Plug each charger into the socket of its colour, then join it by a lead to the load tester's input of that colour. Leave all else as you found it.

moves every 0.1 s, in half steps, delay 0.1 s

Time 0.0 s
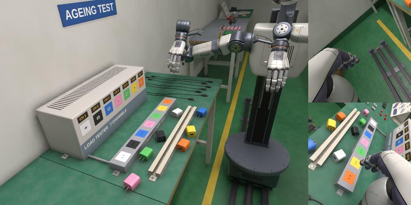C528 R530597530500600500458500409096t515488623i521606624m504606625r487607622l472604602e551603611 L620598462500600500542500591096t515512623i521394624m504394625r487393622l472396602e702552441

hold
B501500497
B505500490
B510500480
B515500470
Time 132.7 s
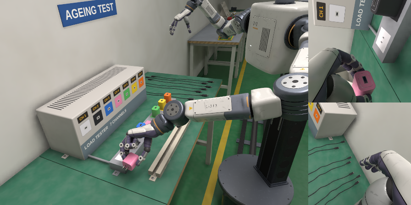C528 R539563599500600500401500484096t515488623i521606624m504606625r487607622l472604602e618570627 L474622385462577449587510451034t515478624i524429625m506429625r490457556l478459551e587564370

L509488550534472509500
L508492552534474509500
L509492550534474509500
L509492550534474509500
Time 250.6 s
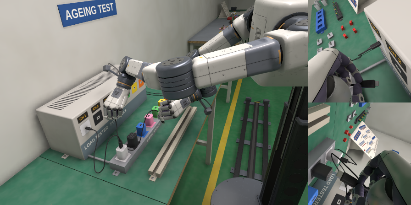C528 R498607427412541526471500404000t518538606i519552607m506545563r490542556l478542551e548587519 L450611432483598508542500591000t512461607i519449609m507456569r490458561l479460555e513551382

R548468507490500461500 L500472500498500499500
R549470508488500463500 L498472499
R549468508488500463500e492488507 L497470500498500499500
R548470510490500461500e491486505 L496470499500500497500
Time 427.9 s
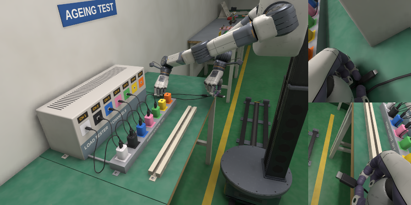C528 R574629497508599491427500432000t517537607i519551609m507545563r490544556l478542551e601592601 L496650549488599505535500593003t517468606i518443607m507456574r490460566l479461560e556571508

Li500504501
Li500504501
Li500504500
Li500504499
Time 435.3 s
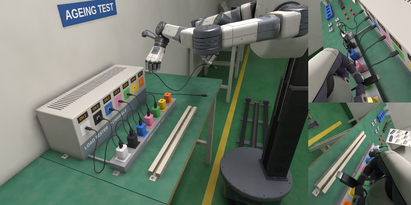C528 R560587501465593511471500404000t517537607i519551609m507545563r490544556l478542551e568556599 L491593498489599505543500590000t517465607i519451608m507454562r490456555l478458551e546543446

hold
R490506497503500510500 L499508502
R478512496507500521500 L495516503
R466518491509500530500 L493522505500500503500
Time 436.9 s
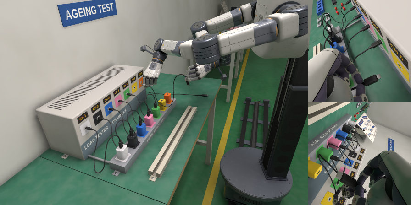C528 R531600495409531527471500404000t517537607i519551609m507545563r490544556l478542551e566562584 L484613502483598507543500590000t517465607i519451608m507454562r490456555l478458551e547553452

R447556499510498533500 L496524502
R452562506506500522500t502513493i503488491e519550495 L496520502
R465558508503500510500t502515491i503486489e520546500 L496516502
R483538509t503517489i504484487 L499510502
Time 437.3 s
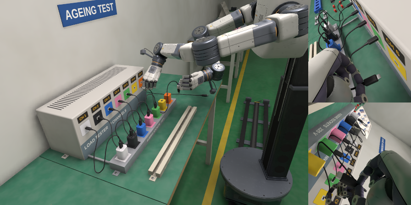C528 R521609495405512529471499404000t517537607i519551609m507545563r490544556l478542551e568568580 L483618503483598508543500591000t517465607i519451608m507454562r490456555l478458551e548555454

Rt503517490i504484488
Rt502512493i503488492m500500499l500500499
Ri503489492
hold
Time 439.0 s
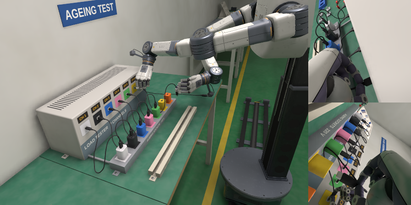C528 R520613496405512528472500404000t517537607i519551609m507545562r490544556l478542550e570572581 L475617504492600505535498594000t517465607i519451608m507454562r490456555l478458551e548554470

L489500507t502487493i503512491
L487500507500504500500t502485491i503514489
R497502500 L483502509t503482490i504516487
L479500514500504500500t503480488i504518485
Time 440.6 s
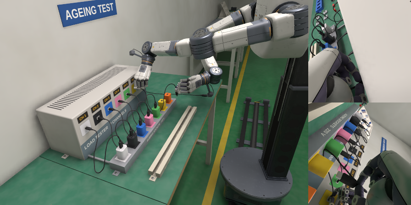C528 R519613496405512528472500404000t517537607i519551609m507545562r490544556l478542550e570572581 L473617506491599505538499592000t517465605i519443607m506456569r490458562l479461555e548554472

R481494498502504501500 L502474497t500502501i500498501m500500502r500500502l500500502
R461490498500508503500 L506450492m500500504r500500502e490468467
R447490496500512503500 L512436469500498500500m500500503
R445494495500512503500 L518440441500496500500i500501500r500501501
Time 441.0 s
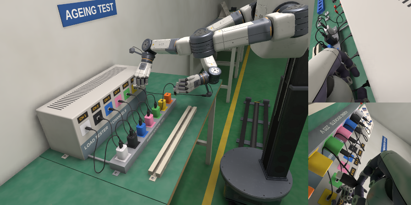C528 R516612496405511531469500405000t517537607i519551609m507545562r490544556l478542550e569571580 L474612505491599505538499592011t518471607i518435608m506456572r490459564l479461560e547551469

R447500494502512504500 L522452413500492500500r500501501
R448508495502510504500 L524462394499490502500
R454514494502508501500e513524474 L526472386499488502500r500500501
R461514498502508501500e518534481 L524474384499488502500
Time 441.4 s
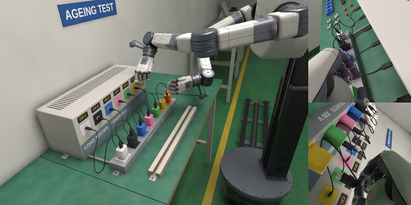C528 R506611495408508538462500408000t517537607i519551609m507545562r490544556l478542550e569572574 L478602491490599504534500594010t518471607i518435608m506456574r490460565l479461560e546547451

R478510498t502513493i503488491m499500501l501500501e514526488 L525474387500488500500
R492504501t502512493i503489492 L525474393500488500500
L520476409500490500500
L515482433500494500500e520484445
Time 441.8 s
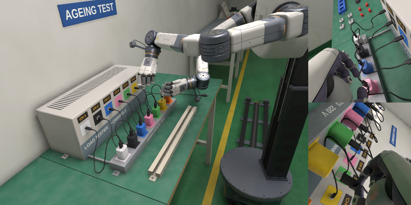C528 R500613495409507542458500409000t517537607i519551609m506545562r490544556l478542551e571577571 L483597468489599503526500597010t517471607i518435608m506456574r490460566l479461560e551545430

L508490463500496500500
hold
hold
hold
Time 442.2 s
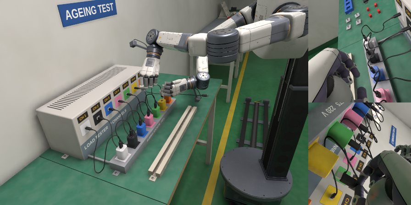C528 R500613495409507541459500409000t517537607i519551609m506545563r490544556l478542551e571577572 L485595459488599503523500597010t517471607i518435608m506456574r490460566l479461560e553543423

hold
R500502497498494503500
R501504496496488505500e507510513
R500504497495486506500
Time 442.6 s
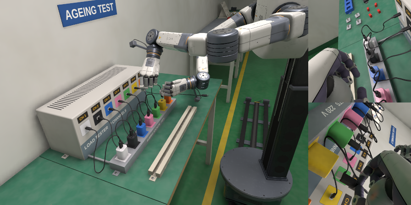C528 R500613495409507540460499409000t517537607i519551609m506545563r490544556l478542551e571577572 L485595459488599503523500597010t517471607i518435608m506456574r490460566l479461560e553543423

R500504497497486508500e512516517
R500510497498490506500
R501516498
R500510497499498502500
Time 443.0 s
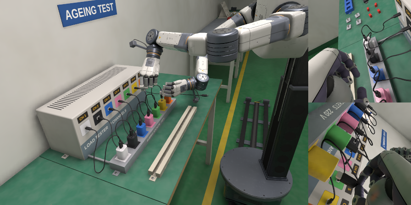C528 R500614494405504532468496405000t517537607i519551609m506545563r490544556l478542551e573580575 L485595459488599503523500597010t517471607i518435608m506456574r490460566l479461560e553542423

hold
R500500500
L500500500
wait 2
R500504500501500498500
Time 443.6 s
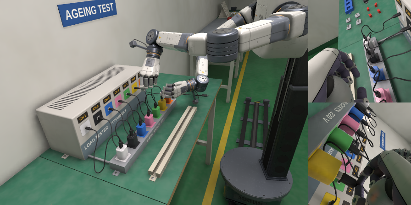C528 R500616494405504531469495405000t517537607i519551609m506545563r490544556l478542551e574580575 L485595459488599503523500597010t517471607i518435608m506456574r490460566l479461560e553542423

R500508500
R500512500500500497500
R500516500498498496500
R502520501498498493500t502513493i503488491
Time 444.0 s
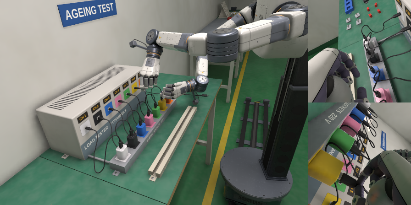C528 R500617494405504531469495405000t517537607i519551609m506545563r490544556l478542551e574581574 L485595459488599503523500597010t517471607i518435608m506456574r490460566l479461560e553542423

R502524501499500492500t503515491i504486489
R503528502499500489500t504517489i504484487
R503532502499500489500t504519487i504482485
R500526503t505521486i505480484
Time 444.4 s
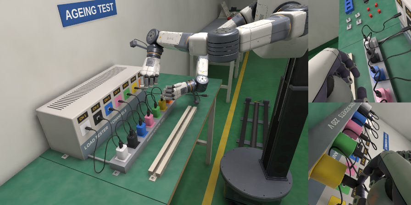C528 R501619493405509531469496405000t515538607i519552609m506545563r490544556l478542551e574581575 L485595459488599503523500597010t517471607i518435608m506456574r490460566l479461560e553542423

Rt506523484i506478482
hold
Ri506478481
Rt506523483
R502518501t506521485i505480483m500500501r500499501
R500504500t504510494i502492491m500500502r499500503l501498502
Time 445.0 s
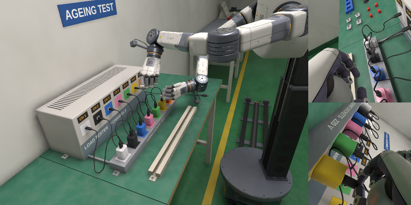C528 R501619493405510530469495405000t515538607i519552609m506545563r490544556l478542551e574581575 L485594459488599503523500597010t517471607i518435608m506456574r490460566l479461560e553542423

R500498500t503497499i499507497m500500506r500496506l501497505
R500498500t502491500i498513499m500499507r500497508l500498505
Rt502489501i498513500m500500506l500499504
Ri498510501m500501504r500500504
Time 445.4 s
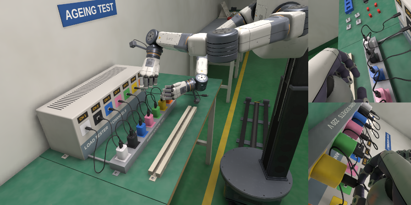C528 R500619494406512531469496405000t517536606i519557606m506545568r490540562l479539555e574581576 L485595459488599503523500597010t517471607i518435608m506456574r490460566l479461560e553542423

R515496494t500497500i499503500m500500502r500500502l500500502
R538492487t500501499i500499500m500500502e501502498
R559488483499500494500l500500502e502502504
R569488483497498485500t500501500m500500502e501500511
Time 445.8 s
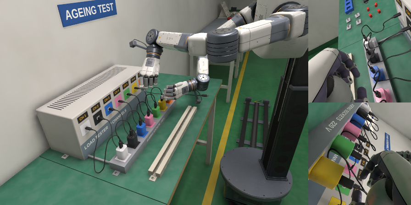C528 R503618492405512531469496405012t518528607i517566608m506545572r490540566l478539558e574581575 L485595459488599503523500597010t517471607i518435608m506456574r490460566l479461560e553542423

R565490488495496473500
R552494495494494465500m500499501l501500501
R538498500494494459500m500499501
R533500500492494458500
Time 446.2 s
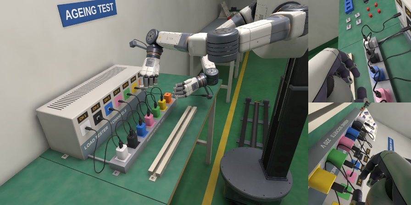C528 R516617490408527528471499404010t518529607i518565608m506544574r490540566l478539559e574581579 L485595459488599503523500597010t517471607i518435608m506456574r490460566l479461560e553542423

R533502503494494459500e490478525
R534500502494494459500e487474523
R533500503494494459500e488474521
R532500502492494458500
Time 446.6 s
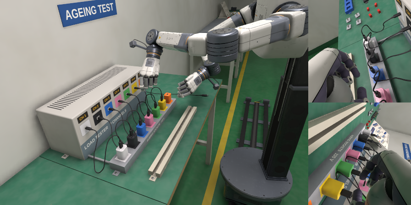C528 R523618490418552522475502403009t518529607i518565608m506543574r490540566l479539559e573577584 L485595459488599503523500597010t517471607i518435608m506456574r490460566l479461560e553542423

R532502502493494457500
R532500502493494457500
R533502500492494458500
R532502502494494459500
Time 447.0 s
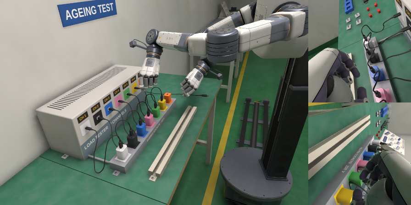C528 R530619490435574516480504402009t518529607i518565608m506543574r490540566l479539559e571572588 L485595459488599503523500597010t517471607i518435608m506456574r490460566l479461560e553542423

R530504503494494459500
R529502502492494458500
R529504502493494457500e493476512
R530504501493492457500e493476509
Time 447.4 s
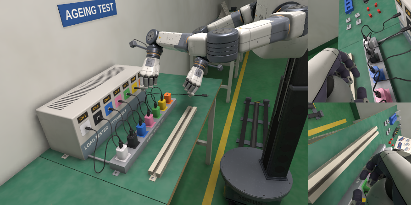C528 R537620490457590510485504401009t518529607i518565608m506543574r490540566l479539559e570569591 L485595459488599503523500597010t517471607i518435608m506456574r490460566l479461560e553542423

R532504502493492457500
R532506502492494458500
R530506501494494459500
R530508501494494459500
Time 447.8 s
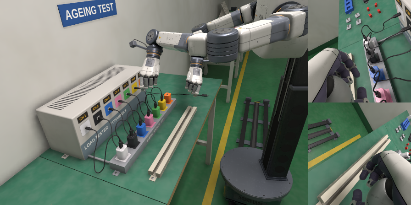C528 R544621490484599504491503400010t518529607i518565608m506543574r490540566l479539559e569566592 L485595459488599503523500597010t517471607i518435608m506456574r490460566l479461560e553542423

R527506501494494462500
R523504500495496468500
R514502501496496479500
R507500501
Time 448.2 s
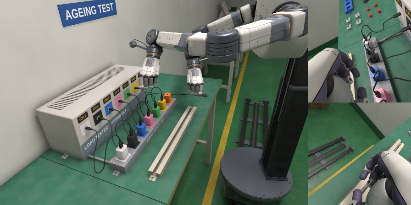C528 R550622490508600500495500400010t518529607i518565608m506543574r490540566l479539559e570568592 L485595459488599503523500597010t517471607i518435608m506456574r490460566l479461560e553542423

hold
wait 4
R500502500
hold
hold
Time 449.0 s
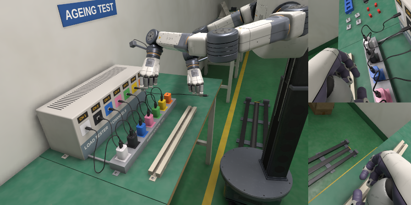C528 R551623490512599499496500400010t518529607i518565608m506543574r490540566l479539559e571569592 L485595459488599503523500597010t517471607i518435608m506456574r490460566l479461560e553542423

hold
B500499499
B498491492
B493478479
B488463466
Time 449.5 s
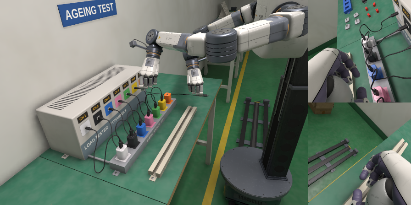C528 R552623493512599499495500400009t518529607i518565608m506543574r490540566l479539559e572569594 L484595463489599504524499597010t517471607i518435608m506456574r490460566l479461560e553542425

B487452457
B488448454
B490453458
B493463466
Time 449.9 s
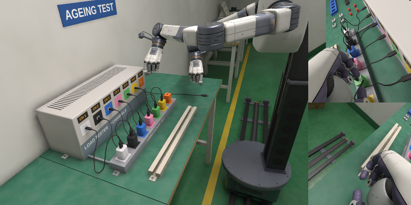C528 R559623528512599497482499402010t518529607i518565608m506543574r490540566l479539559e590569621 L489594507489599504537500593010t517471607i518435608m506456574r490460566l479461560e551542455

R499502489 B497477479
hold
hold
hold
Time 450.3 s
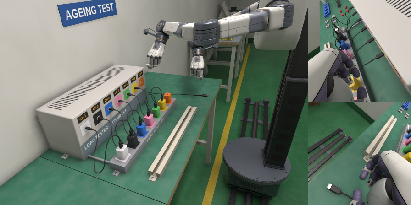C528 R563623541512599496477499403010t518529607i518565608m506543574r490540566l479539559e601569636 L491594523489599504541501591010t517471607i518435608m506456574r490460566l479461560e551542474

hold
hold
hold
hold
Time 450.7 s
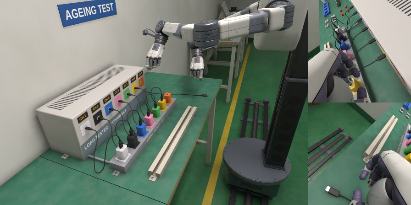C528 R562623539512599497477499403010t518529607i518565608m506543574r490540566l479539559e601569635 L491595522489599505541500591010t517471607i518435608m506456574r490460566l479461560e551542473

hold
hold
hold
hold
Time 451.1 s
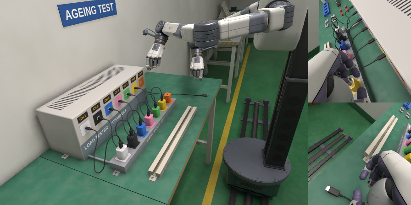C528 R562623539512599497477500403010t518529607i518565608m506543574r490540566l479539559e601569635 L491595522489599505541500591010t517471607i518435608m506456574r490460566l479461560e551542473

R502522501
R500544500
R501566498
R501572498
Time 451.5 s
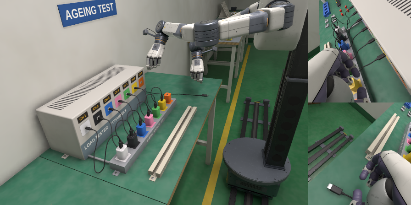C528 R562628540512599497477500403010t518529607i518565608m506543574r490540566l479539559e602571635 L491595522489599505541500591010t517471607i518435608m506456574r490460566l479461560e551542473

R503566500500502500500
R500552500
R500528500
R500512500
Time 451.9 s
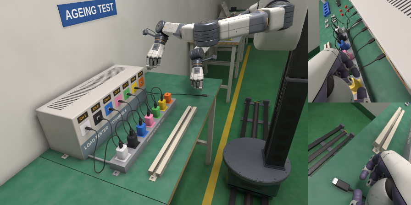C528 R563640539512599497476500403010t518529607i518565608m506543574r490540566l479539559e604577632 L491595522489599505541500591010t517471607i518435608m506456574r490460566l479461560e551542473

hold
hold
R498518499502500501500
R496536499
R498546499
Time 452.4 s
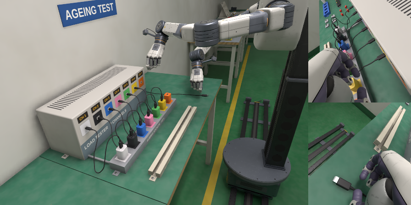C528 R562643539512599497476500403010t518529607i518565608m506543574r490540566l479539559e605578632 L491595522489599505541500591010t517471607i518435608m506456574r490460566l479461560e551542473

R498542499e503512487
R500534500
R499522502
R500512500
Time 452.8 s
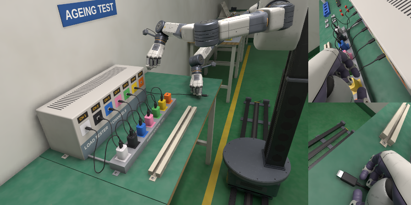C528 R562650539512599497476500403009t518529606i518565608m506543574r490540566l479539559e605581629 L491595522489599505541500591010t517471607i518435608m506456574r490460566l479461560e551542473

hold
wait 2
Rt499505501i500496501
hold
hold
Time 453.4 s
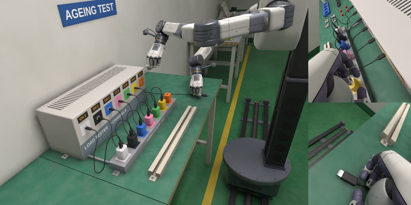C528 R562650539511599497476500403009t518530606i518564607m506543574r490540566l479539559e605582629 L491595522489599505541500591010t517471607i518435608m506456574r490460566l479461560e551542473

Rt500503500i500495500
hold
Rt500498500i500495500
Rt500496500i500495500
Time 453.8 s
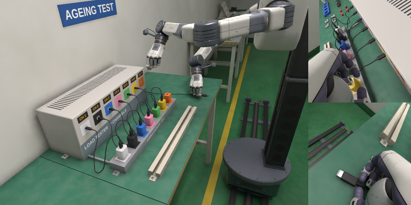C528 R562650539511599497476500403002t517534606i518559607m506543574r490540566l479539559e605582629 L491595522489599505541500591010t517471607i518435608m506456574r490460566l479461560e551542473

R502506501
Ri500496501
Ri500496501
Ri500500501
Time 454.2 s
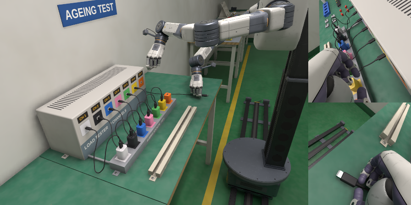C528 R562650539511599497476500403002t517532605i519555607m506543574r490540566l479539559e605582628 L491595522489599505541500591010t517471607i518435608m506456574r490460566l479461560e551542473

Rt501509497i501494496m500500499r500500499l500500499
Rt502517492i503487490m500500497r500500497l500500497
Rt503522488i504482486
Ri504483489m500500497r500500497
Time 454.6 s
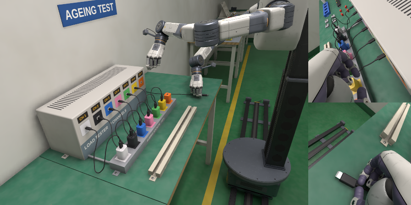C528 R562651539511599497476500403000t518536604i520551605m506543573r490540565l479539558e606582629 L491595522489599505541500591010t517471607i518435608m506456574r490460566l479461560e551542473

Rt503519489i504482488m500500497r500500497l501501498
Rm500500497l501501498
Rt503520487i504481486m500500497r500500497l501501498
Rt503521487m500500497r500500497l500500498
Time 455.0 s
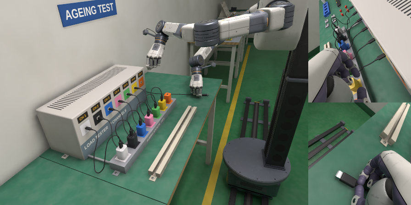C528 R562651539511599497476500403000t518537605i519551606m506543569r490540561l479540555e606582629 L491595522489599505541500591010t517471607i518435608m506456574r490460566l479461560e551542473

hold
R500500500m500500497r500501497l500500498
R500494500
R501480498t503522486i505480484m500501497l500501498 L501510511
